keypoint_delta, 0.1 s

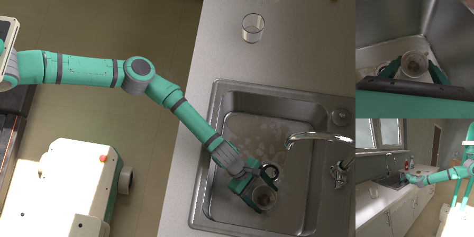R 177 1796 310, 52 75 -40, -62 0 -79, 87. Camera 2585, -7 94 32, 100 7 0

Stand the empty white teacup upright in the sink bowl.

R500504501523501532474500469
